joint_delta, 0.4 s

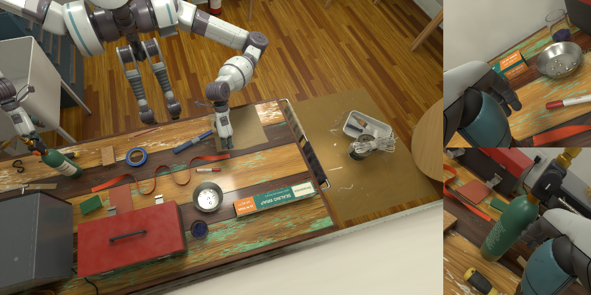R joints 48 136 -54 135 72 -6 43, 430 -544 199, 0 0 -100, 100 0 0, 119, tips 21 -14 152, 30 130 154, 6 130 155. L joints 88 57 -55 117 48 -80 52, 735 253 164, 0 0 -100, -100 0 0, 53, tips 21 -20 153, 30 -94 155, 6 -94 154. Torso joints 386. Base. Camera 1247 45 1192, -41 16 -90, 36 93 0

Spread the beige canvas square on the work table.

R499501501500501500500500 L472584511482541583446496t501498500i500500500m500500500
